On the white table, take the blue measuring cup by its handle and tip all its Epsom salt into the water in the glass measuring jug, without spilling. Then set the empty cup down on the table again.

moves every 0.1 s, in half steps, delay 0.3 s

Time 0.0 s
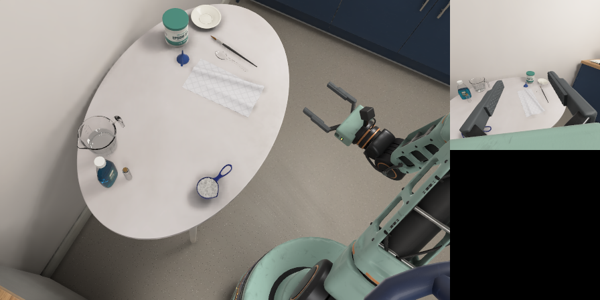C567 R575712375430507571568477570080e609617308

hold
R496504498499498498500
R489514496499494496500
R475530492495486491500
R460550489492476484500
R448564483491468479500
R441574481490464475500
R439578480490462475500
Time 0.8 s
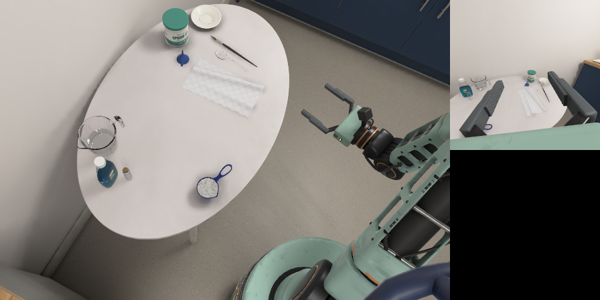C567 R573714375428509569565476572080e609618309

R440578477490462475500
R441580476491462476500
R441580476493462475500
R441580476493462475500
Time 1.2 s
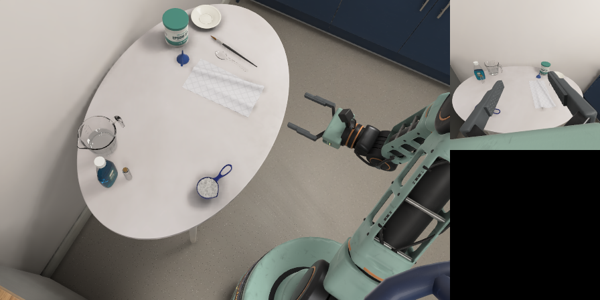C567 R564726372418523552546473584080e606621316

R441580476494462474500
R443580474493460475500
R444580473494460474488
R444580473494460474500
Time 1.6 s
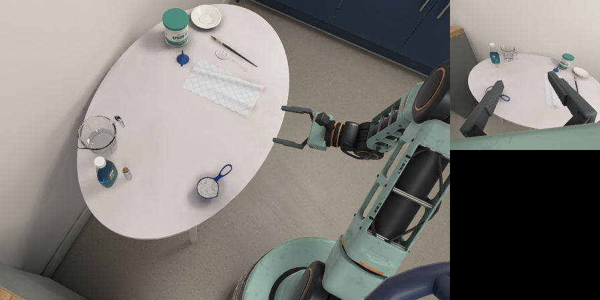C567 R554739368413537532522473594080e600626324

R444580473494462474476
R444582473494462474500
R447582473497462474472
R447582473497462474500
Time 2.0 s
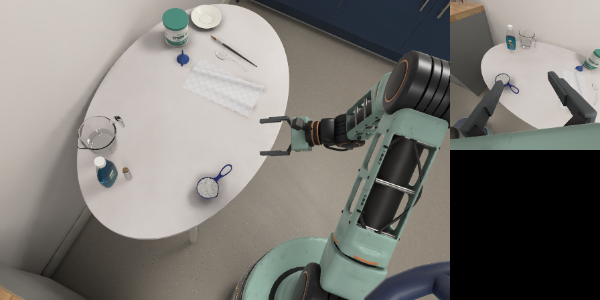C567 R544753363414550510496475597080e591632332

R447584473498462473500
R446584475498462473500
R446586475497462471500
R447586473497462471500
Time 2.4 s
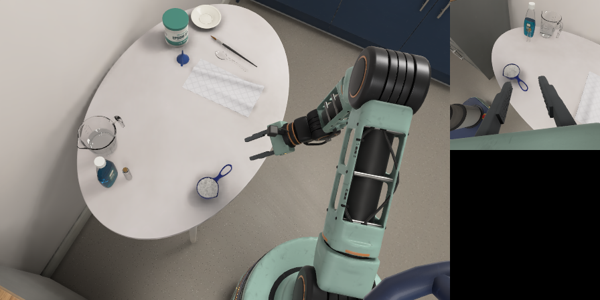C567 R535767359423563490471480594044e579639340

R449586475499462470500
R450584476498466473500
R454578478500468474500
R465562482501476479500
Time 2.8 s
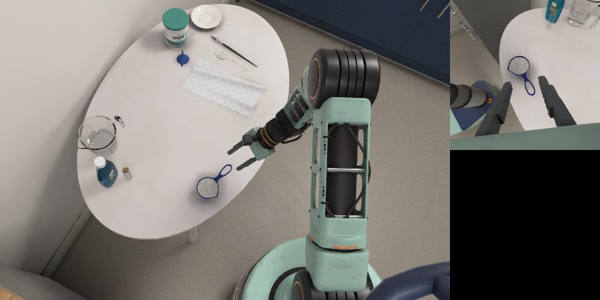C567 R526782355438574473448488585044e562647345

R474544487500482484500
R486524493501490492500
R495512497
hold
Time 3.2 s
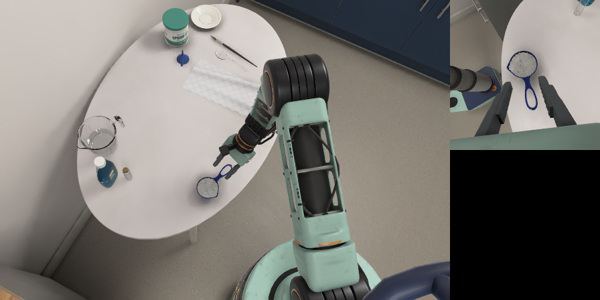C567 R518796351456581462432497573044e544656347

hold
R500502500
R502512499
R503526497
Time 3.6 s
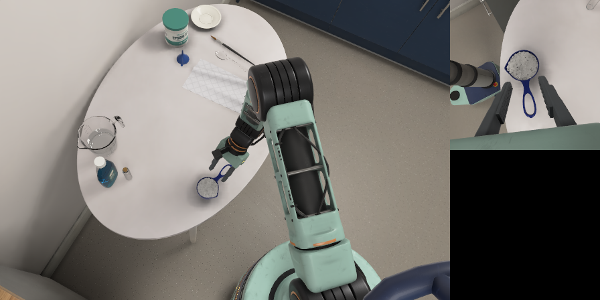C567 R516799350461583460428500570044e540659346

R502544496
R501556494500498500500
R499556496
R499548496
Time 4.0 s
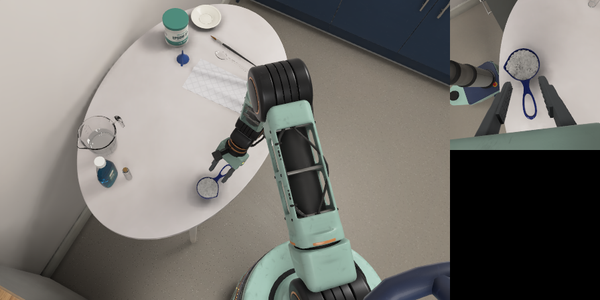C567 R516801350461583460428500570044e540660347

R499532498
R499520498
R499510498
hold
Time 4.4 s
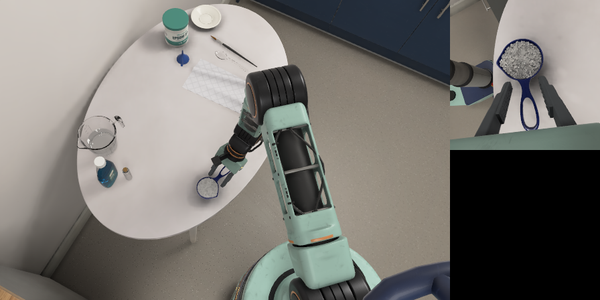C567 R516811349461583460428500569044e540669349

hold
R500500500500500500460
R500500500500500500460
R500500500500500500460
hold
R502498499500500500469
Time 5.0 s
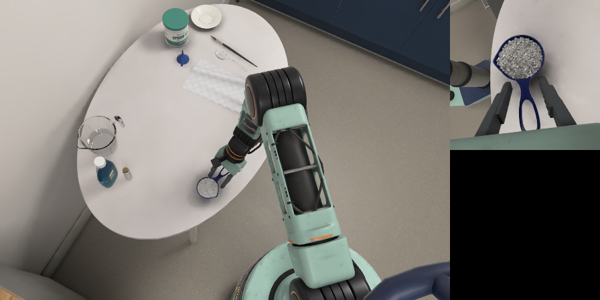C567 R516813349461583460428500569044e540671350

hold
hold
hold
hold
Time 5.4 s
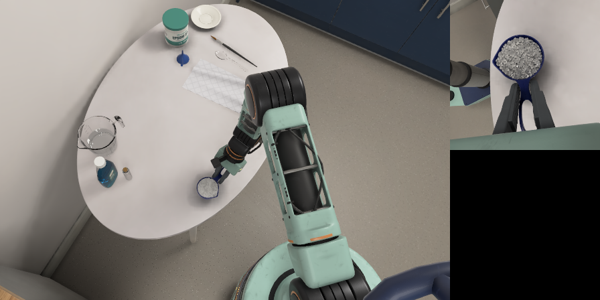C567 R516813349461583460428500569016e540671350

hold
hold
R500496500
hold
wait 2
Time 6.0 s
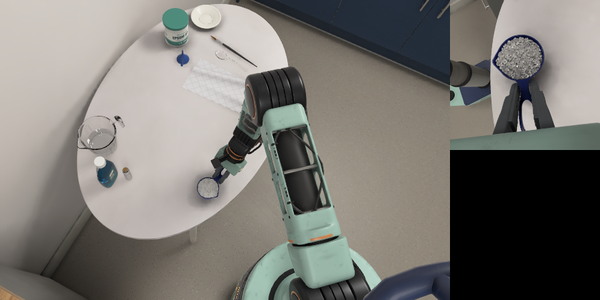C567 R516813349461583460428500569016e540671350

R500490500502500499500
R498478501503500497500
R495456504503502497500
R488434507
R473412517502510499500
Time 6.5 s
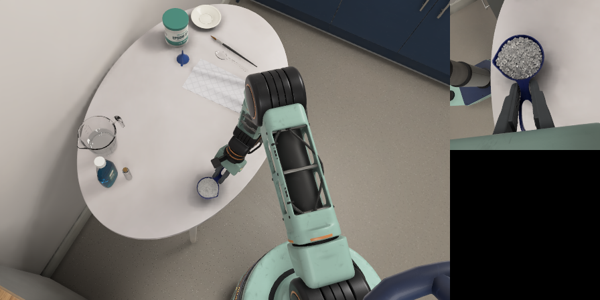C567 R516812349461583460428500569016e540670350

R456400525500518500500
R435400538500528500500
R420410545498534501500
R407424553498540501500
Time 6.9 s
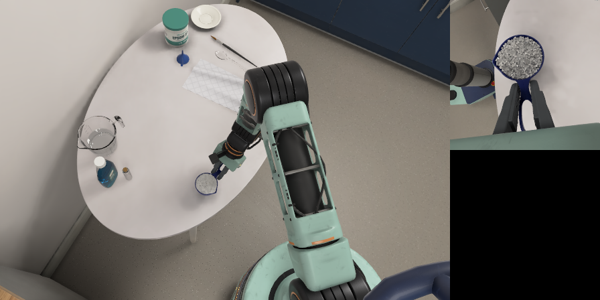C567 R514803350462584462429500571016e538661347

R399438557498542501500
R392450560500540500500
R390460561500536500500
R387468564501532502500
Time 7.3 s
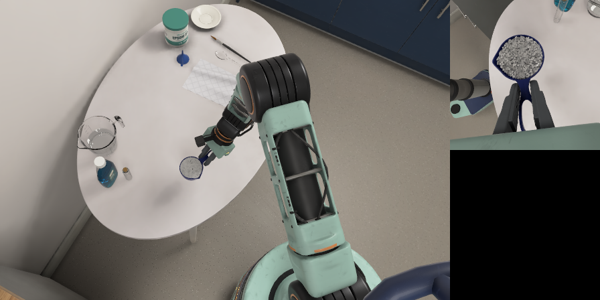C567 R502787358456584470443500582016e534649341

R387476564503528500500
R388482566507522499500
R390486567513516497500
R392488570518510493500
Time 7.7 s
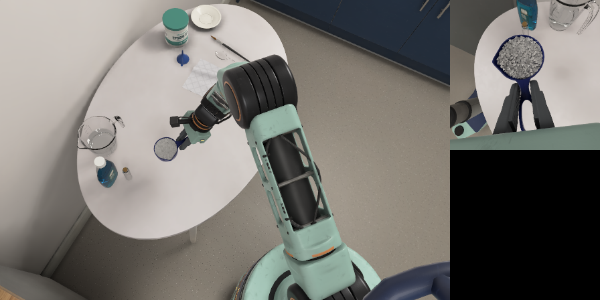C567 R483780368451585480463500593016e527646337

R393490572522504492500
R392492573525502490500
R395494570525500490500
R401496565524500491500
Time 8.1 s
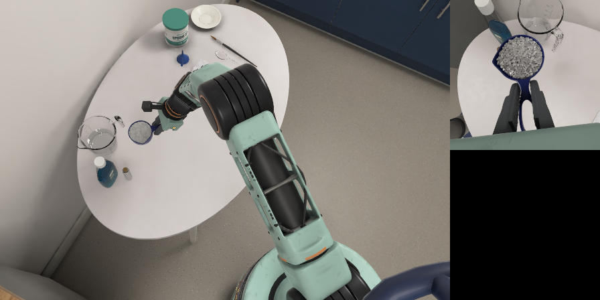C567 R464778379451586490473496596016e516650333

R413498558518500493500
R435498543512500496500
R457498530
R480498516
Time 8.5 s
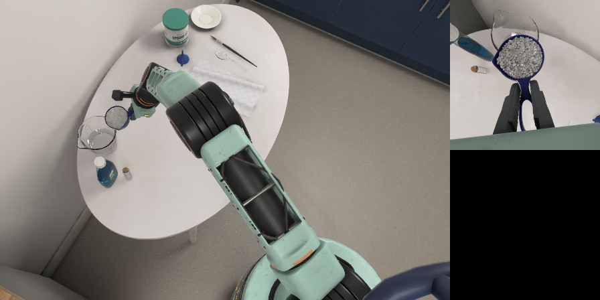C567 R446777391456590502473484595016e503658328

hold
R498498504501500502500
R500500500
hold
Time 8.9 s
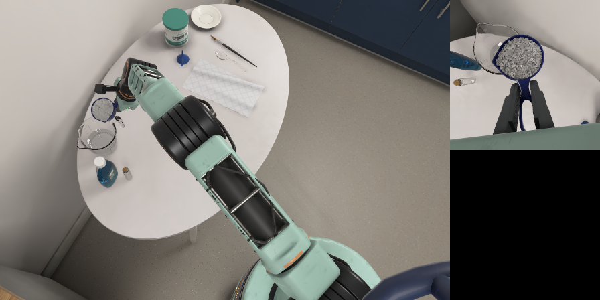C567 R437777397458591507473480594016e498666326

hold
R500496500504496499500
R497494503510492497500
R491492505518486493500
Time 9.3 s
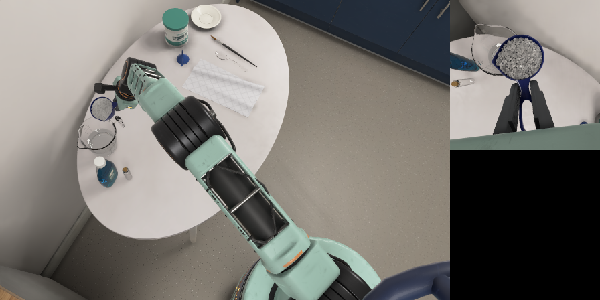C567 R437777398458590507473480594016e498666326

R486490509526480491500
R482488510532476489500
R481488508536474491500
R479488506539472491500
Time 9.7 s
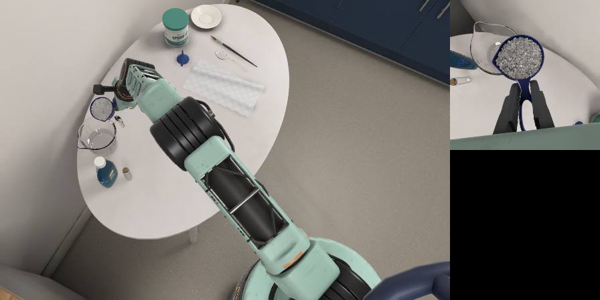C567 R436776398459591510469476592016e497665325

R481488505541472493500
R481488502539472494500
R483488501539472494500
R483488501539472497500
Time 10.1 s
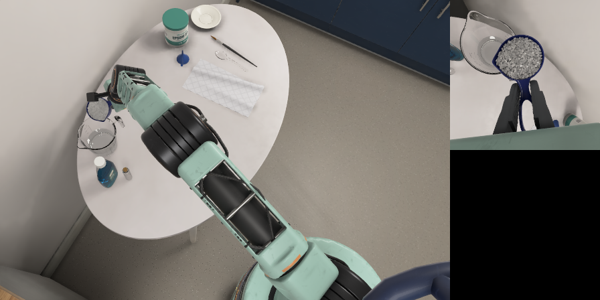C567 R433775400462590522454461580016e494663321

R484492500540472498500
R485494497538472500500
R483492495538472502500
R483490495537472504500
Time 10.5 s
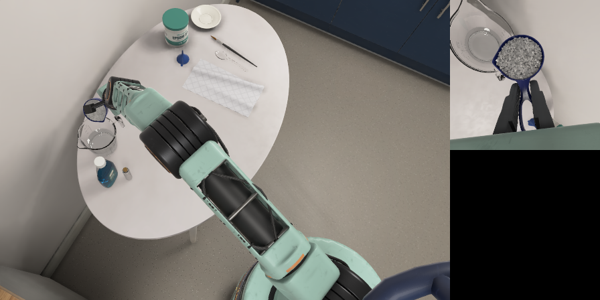C567 R430773400460584536441446560016e494659321

R484490493538474505500
R484488493536474506500
R486490489536474509500
R487492490534474511500
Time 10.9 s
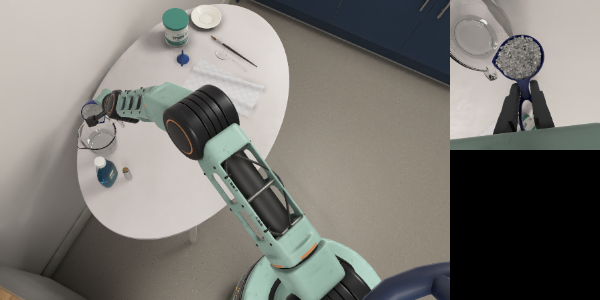C567 R427773400454575547433436536016e505659330

R490494490533474512500
R491494489533476512500
R491494486531476513500
R493494485531476513500
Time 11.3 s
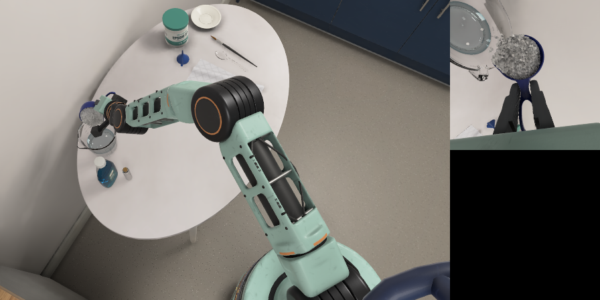C567 R425771398443562554432428511016e517664339

R496496485533474515500
R497496484531474516500
R499494486530476517500
R499492486530476517500
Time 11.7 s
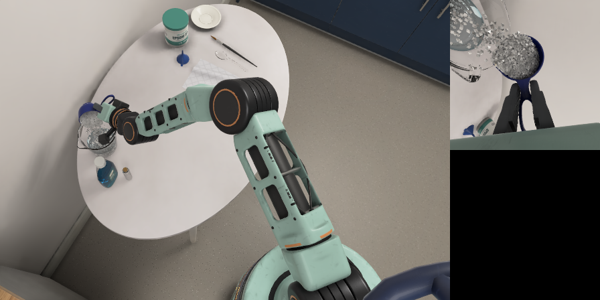C567 R423771397432547556437424487016e525672345

R499492483529476520500
R500492484529476520500e544562516
R503492485528474521500e538562515
R504492486528474521500e530562509
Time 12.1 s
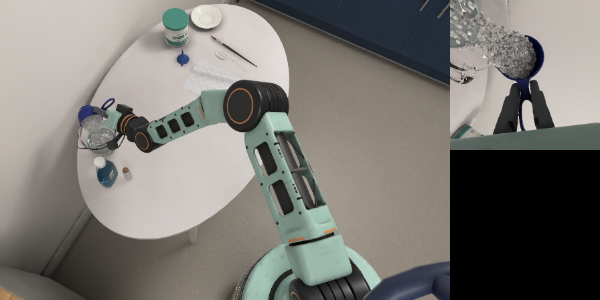C567 R422770394421531552447423465016e532681349

R506494485526474523500
R506496485526476523500
R509496485525476524500
R510496487525476524500
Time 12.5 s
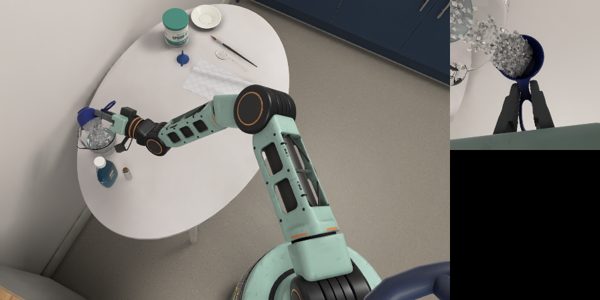C567 R423769392411513544462425446016e538691351

R508498488522478524500
R507498489516482520500
R505500493511486514500
R503498495508492509500
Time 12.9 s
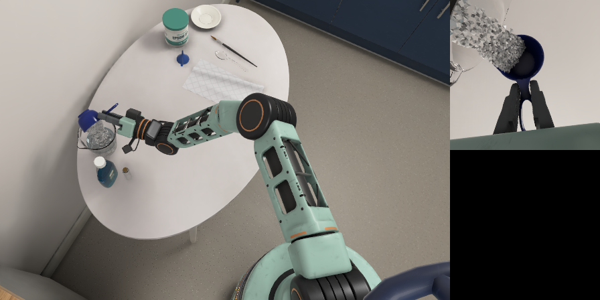C567 R424768390405495531481430431016e540700351

hold
hold
hold
hold
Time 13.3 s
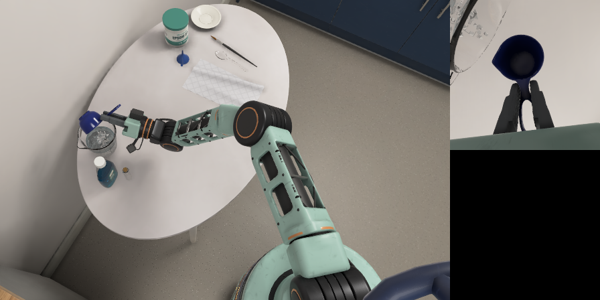C567 R425768388404484521494435424015e539706350

hold
hold
hold
hold
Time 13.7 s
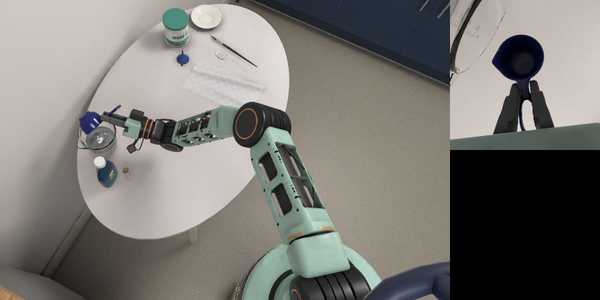C567 R425768388404483521495436424015e539707350

hold
hold
hold
hold
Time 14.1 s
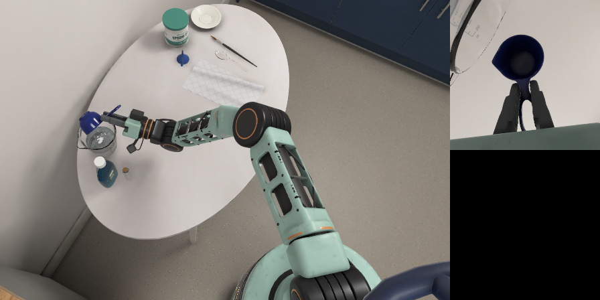C567 R425768388404483521495436424015e539707350

hold
hold
hold
R498498501497504497500
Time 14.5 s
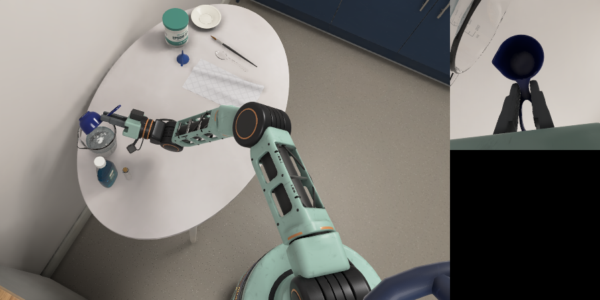C567 R425768388404483521495436424015e539707350

R498498504494508492500
R495498507486514486500
R494500508481520480500
R490500510477524475500
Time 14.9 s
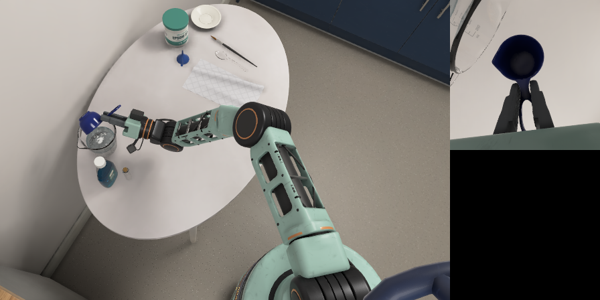C567 R425768388404483522494435424015e539707350

R492502512473526473500
R493504514470526473500
R496506514468526474500
R497506515467526475500
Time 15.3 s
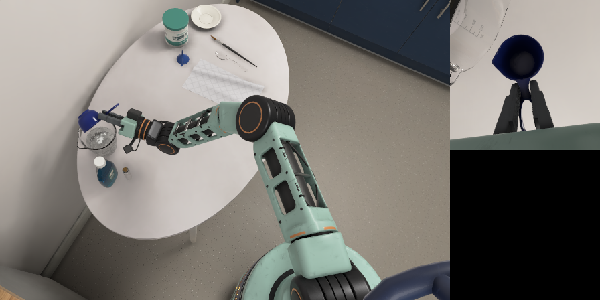C567 R424768390406495533480430432015e540700351

R497506515467524475500
R497506515465524477500
R498506517464522478500
R501504517463520476500
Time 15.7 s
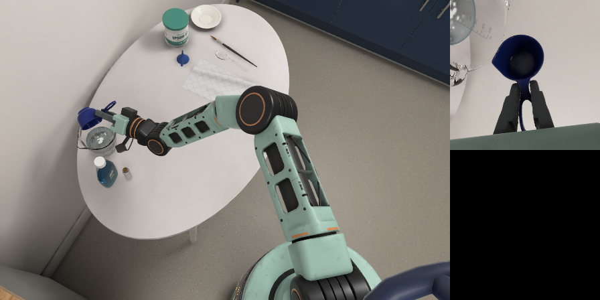C567 R423769392412516545459424450015e539690351

R505504516461520478500
R516502513459518479500
R526502507458516480500
R542500501458514480500
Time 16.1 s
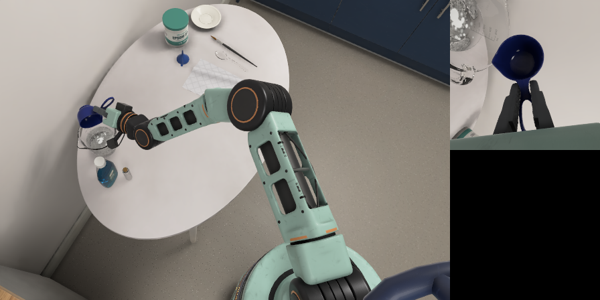C567 R422770395422538551444422472015e533680349

R556500496458512480500
R567500487458512483500
R577502481458512483500
R588504475456512484500
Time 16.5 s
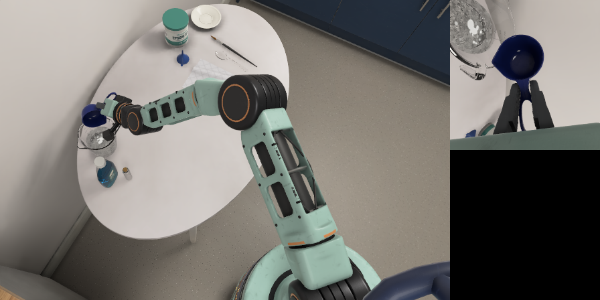C567 R426771397433558546433426496015e528668346

R596506468455510483500
R603508462455510483500
R607512457455510485500
R610514449455510485500
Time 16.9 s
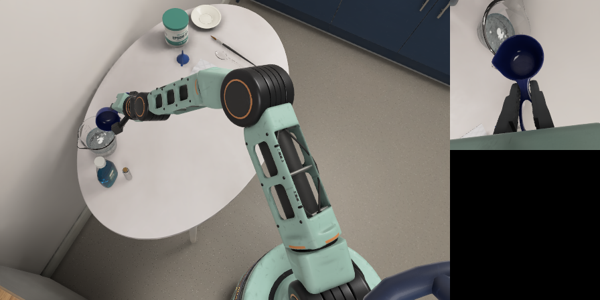C567 R438772394442574534427434519015e529657343

R615518442456510487500
R617522435453508487500
R621526430454508488500
R621532427454508488500
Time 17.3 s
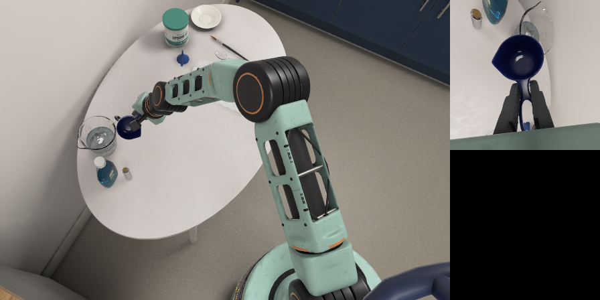C567 R456773387451586516424449539015e535650342

R620536423456510490500
R619542421458508490500
R617548422460508492500
R613554426461510493500
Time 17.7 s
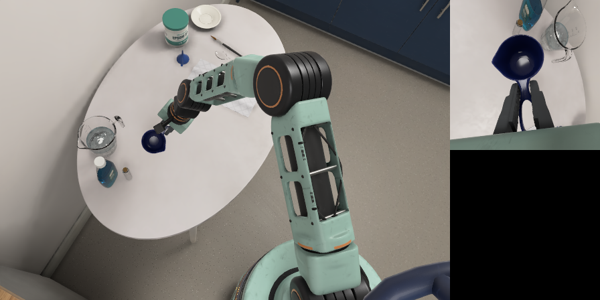C567 R475777376457590495423467555015e543647343

R607562428461512493500
R599572432465510495500
R590582437471508496500
R575590449
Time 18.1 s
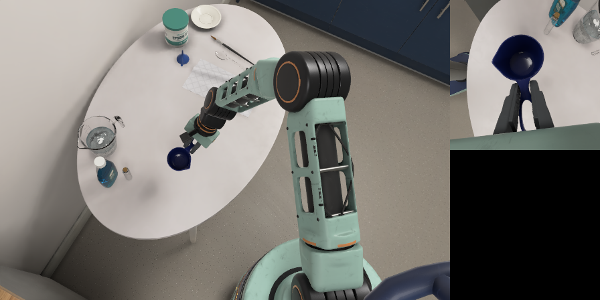C567 R495785363461589476425485565015e553649346

R559594462
R538584477
R523570487e521562514
R511548494
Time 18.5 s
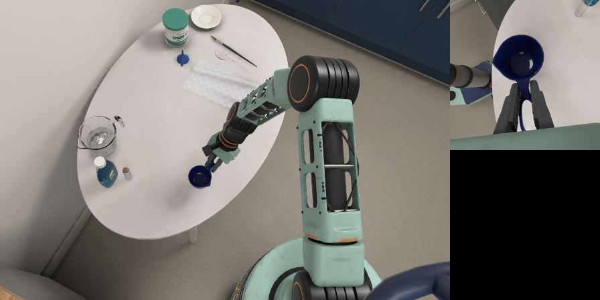C567 R511798352461584462429499570015e561661350

R503528497
R500512500
hold
hold
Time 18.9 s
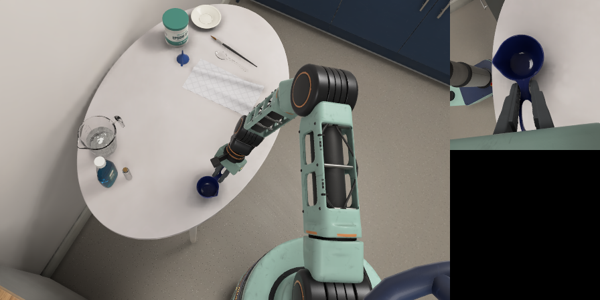C567 R516811349461584462429499570015e565672353

hold
hold
R500502500500500500524
hold
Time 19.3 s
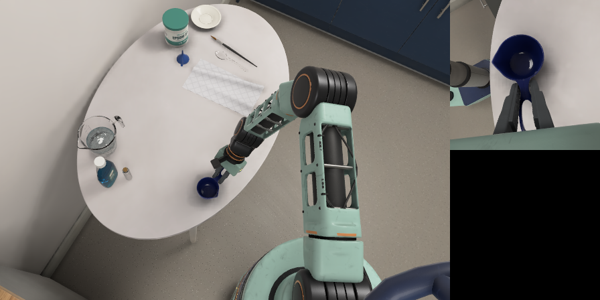C567 R516813349461584461429499570015e565673353

hold
hold
hold
hold
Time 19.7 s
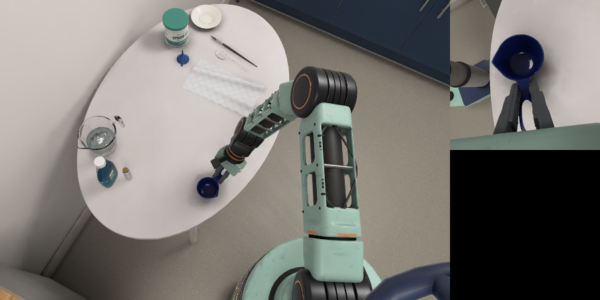C567 R516813349461584461429499570016e565674353

R500496500
R503484500
R504464502
R508432506
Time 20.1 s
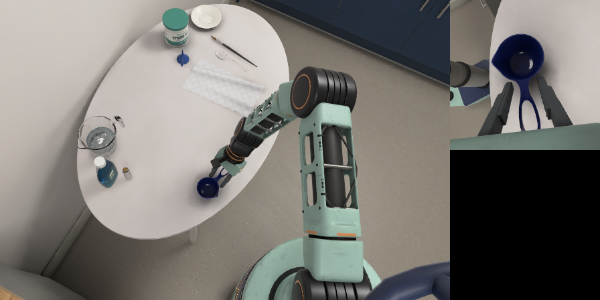C567 R516813349461584461429499570040e565674353

R510404510500500500540
R512384511
R512382511
R509402508
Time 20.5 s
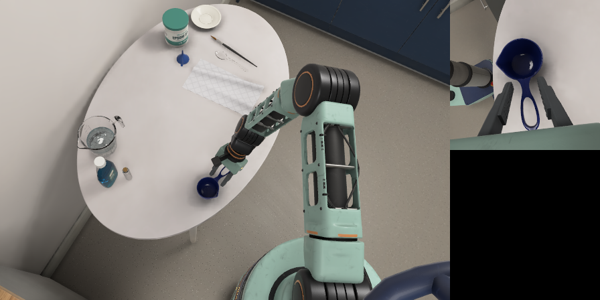C567 R516808350461584462429499570040e566669352

R507428505
R504460502
hold
hold
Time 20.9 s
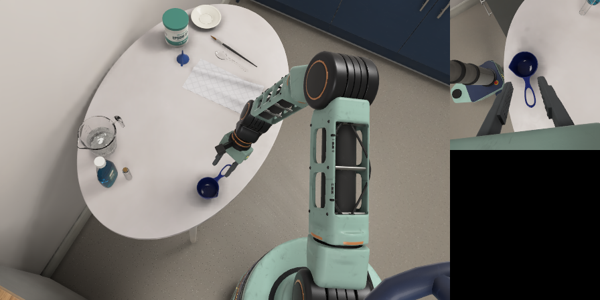C567 R518789352461584462429499570049e567652347

hold
hold
hold
hold
